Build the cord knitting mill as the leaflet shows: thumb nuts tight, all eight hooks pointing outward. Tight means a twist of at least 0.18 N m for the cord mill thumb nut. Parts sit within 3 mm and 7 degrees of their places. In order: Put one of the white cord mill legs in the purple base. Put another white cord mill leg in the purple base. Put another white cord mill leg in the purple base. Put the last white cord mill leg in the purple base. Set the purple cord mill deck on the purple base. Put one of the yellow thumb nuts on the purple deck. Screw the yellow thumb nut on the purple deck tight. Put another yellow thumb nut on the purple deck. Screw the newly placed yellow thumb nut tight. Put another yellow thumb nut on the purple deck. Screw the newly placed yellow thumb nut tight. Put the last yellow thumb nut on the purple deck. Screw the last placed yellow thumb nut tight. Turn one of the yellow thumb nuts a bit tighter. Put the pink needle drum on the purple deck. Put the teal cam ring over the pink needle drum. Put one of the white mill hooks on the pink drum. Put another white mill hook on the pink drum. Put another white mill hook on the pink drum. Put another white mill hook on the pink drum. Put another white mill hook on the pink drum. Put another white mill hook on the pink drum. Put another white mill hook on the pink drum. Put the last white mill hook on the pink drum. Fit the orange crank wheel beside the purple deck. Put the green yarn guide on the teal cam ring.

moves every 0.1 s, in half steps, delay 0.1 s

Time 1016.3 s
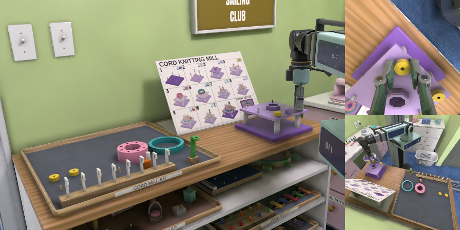C516 R606577536500600500459500409026e606521511

R500500500500648502500
R500500500500638502500
R500500500500600500500
hold
hold
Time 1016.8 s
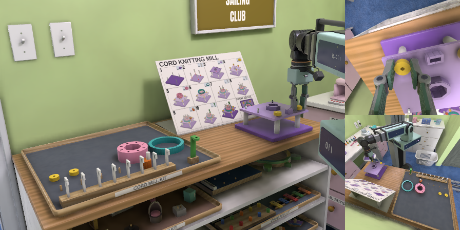C516 R606577536500600500403500474026e606521511

R500500500500506500500
hold
hold
hold
R500500500500500500510
R500500500500500500508
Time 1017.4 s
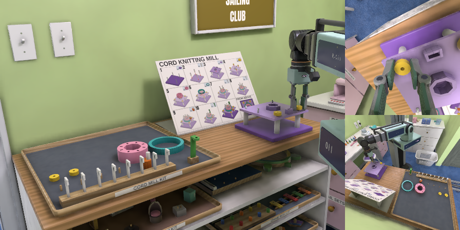C516 R606577536500600500401500483026e606521511

hold
hold
hold
hold
R500500500500474500500
R500500500500430500500
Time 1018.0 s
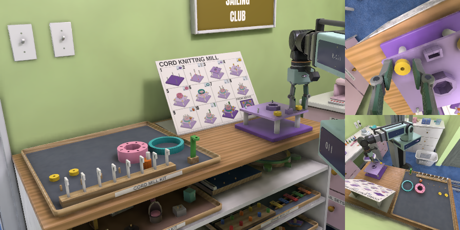C516 R606577536500600500402500482034e606521511

R500500500500390500500
R500500500500366500500
R500500500500358500500
R500500500500354500500
R500500500500354500500
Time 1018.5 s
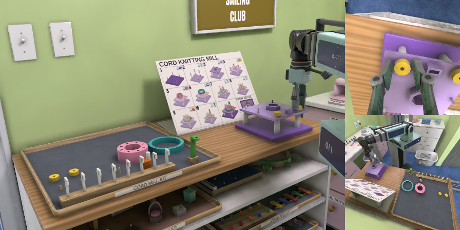C516 R606577536500600500444500417034e606521511

R500500500500354500500
R500500500500354500500
R500500500500354500500
R500500500500354500500
R500500500500354500500
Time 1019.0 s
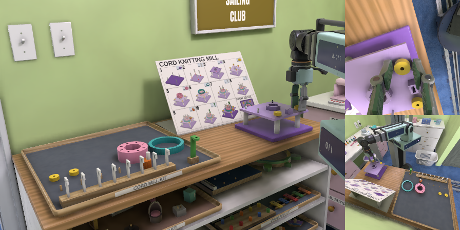C516 R606577536500600500534501406034e606521511

R500500500500354498500
R500500500500354498500
R500500500500352500500
R500500500500352500500
R500500500500354500500
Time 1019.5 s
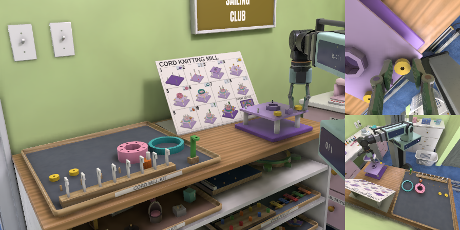C516 R606577536500600500600500492034e606521511

R500500500500354500500
R500500500500354500500
R500500500500354500500
R500500500500354500500
R500500500500354500500
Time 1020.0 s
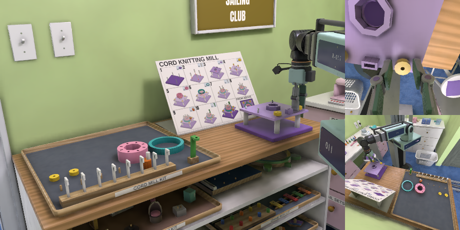C516 R606577536500600500565500576034e606521511

R500500500500354500500
R500500500500354500500
R500500500500354500500
R500500500500354500500
R500500500500354500500
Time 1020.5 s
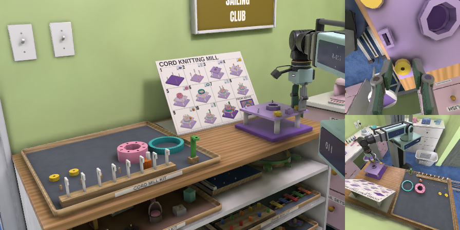C516 R606577536500600500468500595034e606521511

R500500500500354500500
R500500500500378500500
R500500500500422500500
hold
hold
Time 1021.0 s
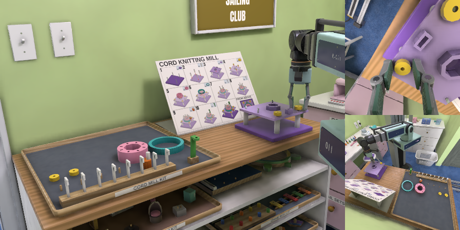C516 R606577536500600500405500532034e606521511

hold
hold
R500500500500500500466
hold
hold
hold
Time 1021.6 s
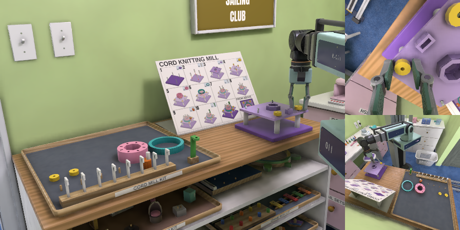C516 R606577536500600500404500527026e606521511

R500500500500508500500
R500500500500546500500
R500500500500592500500
R500500500500626500500
R500502500500640500500
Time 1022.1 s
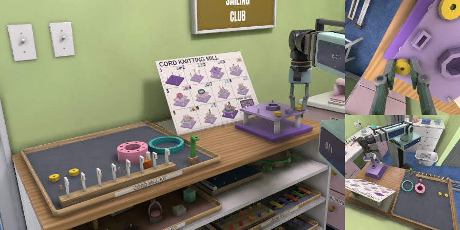C516 R606577536500600500416500555025e606521511

R500502500500644500500
R500502500500646500500
R500502500500646500500
R500502500500646500500
R500502500500646500500
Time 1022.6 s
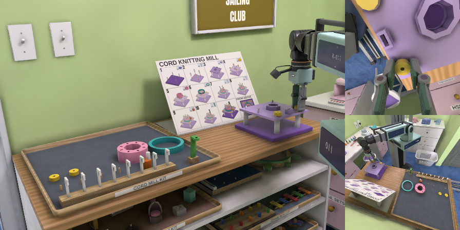C516 R606577536500600500493500600025e606521511

R500502500500648500500
R500502500500648498500
R500502500500646498500
R500502498500646498500
R500502498500646500500
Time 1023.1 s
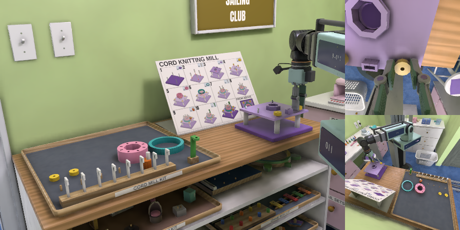C516 R606577536500600500583500556025e606521511

R500502498500646500500
R500502498500646500500
R500502498500646500500
R500502498500646500500
R500502498500646500500
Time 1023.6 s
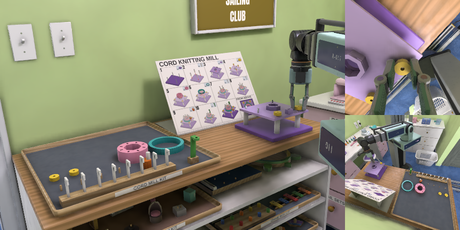C516 R606577536500600500586500448025e606521511

R500502498500646500500
R500502500500648500500
R500502500500648500500
R500502500500646500500
R500502500500646500500
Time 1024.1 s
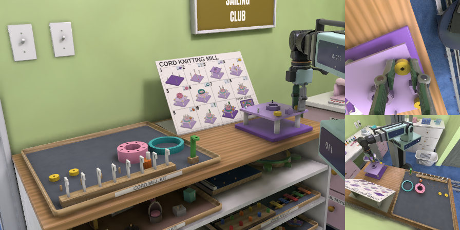C516 R606577536500600500509500400025e606521511

R500502500500646500500
R500502500500646502500
R500502500500646502500
R500502500500640502500
R500502500500600500500
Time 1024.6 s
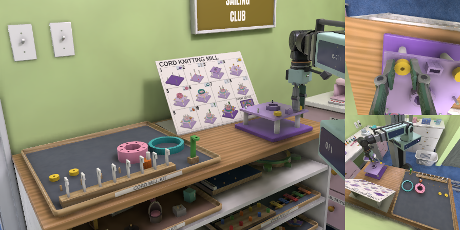C516 R606577536500600500419500442025e606521511

R500502500500556500500
hold
hold
hold
hold
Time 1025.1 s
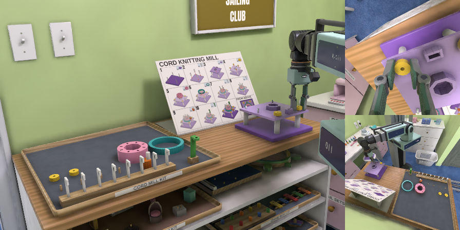C516 R606577536500600500401500483025e606521511

R500502500500500500510
R500502500500500500509
hold
hold
R500500500500474502500
R500500500500430500500
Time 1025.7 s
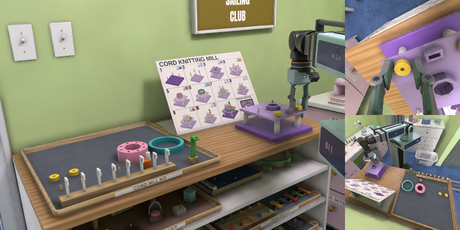C516 R606577536500600500401500483034e606521511

R500500500500388500500
R500500500500364500500
R500500500500356500500
R500500500500354500500
R500500500500354500500
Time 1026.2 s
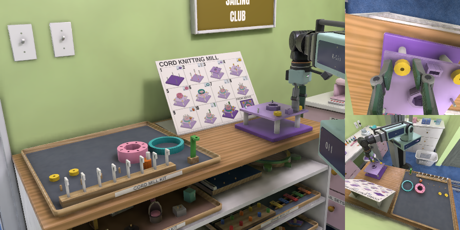C516 R606577536500600500444500417034e606521511

R500500500500354500500
R500500500500354500500
R500500500500354500500
R500500500500354500500
R500500500500354500500
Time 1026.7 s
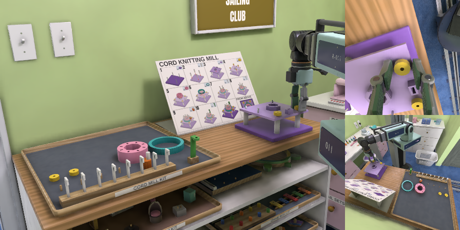C516 R606577536500600500544500410034e606521511

R500500500500354500500
R500500500500354500500
R500500500500354500500
R500500500500354500500
R500500500500354500500
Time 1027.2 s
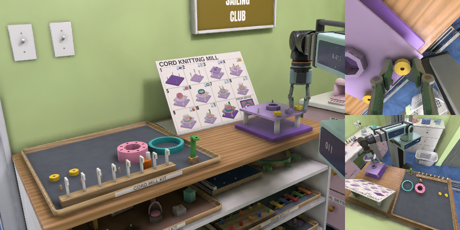C516 R606577536500600500598500482034e606521511

R500500500500354500500
R500500500500354500500
R500500500500354500500
R500500500502354500500
R500500500502354500500
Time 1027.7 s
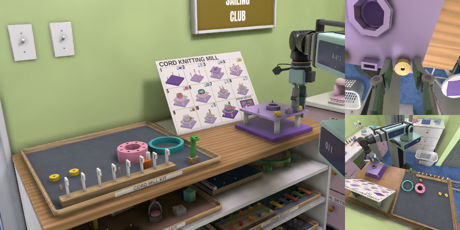C516 R606577536500600500557501582034e606521511

R500500500502354500500
R500500500500354500500
R500500500500352500500
R500500500500352500500
R500500500500354500500
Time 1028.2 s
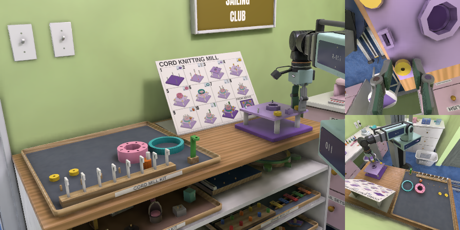C516 R606577536500600500468500595034e606521511

R500500500500354500500
R500500500500380500500
R500500500500422500500
hold
hold
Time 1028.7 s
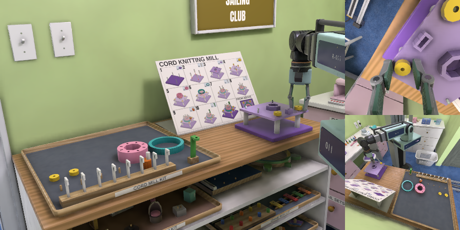C516 R606577536500600500405500532034e606521511

hold
hold
R500500500500500500466
hold
hold
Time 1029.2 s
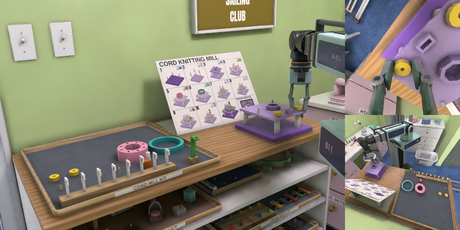C516 R606577536500600500404500527026e606521511

hold
R500500500500508500500
R500500500500546500500
R500500500500592500500
R500500500500626500500
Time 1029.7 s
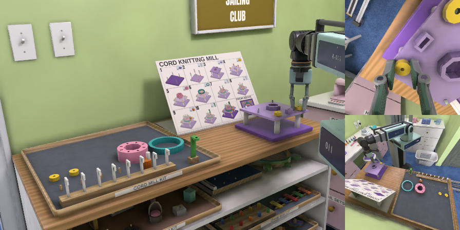C516 R606577536500600500408500539025e606521511

R500500500500640500500
R500500500500644500500
R500500500500646500500
R500500500500646500500
R500500500500646500500
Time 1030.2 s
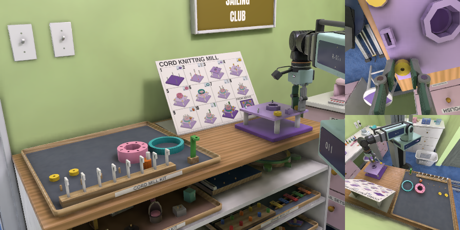C516 R606577536500600500482500598025e606521511

R500500500500646500500
R502500500500648500500
R502500500500648500500
R500500500500646500500
R500500498500646500500
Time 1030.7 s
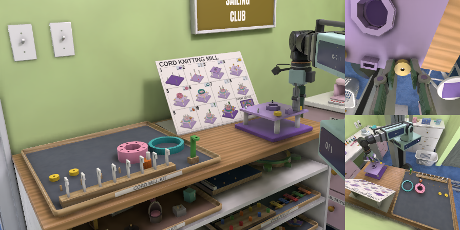C516 R606577536500600500576500565025e606521511

R500500498498646500500
R500500498498646500500
R500500498500646500500
R500500498500646500500
R500500498500648500500
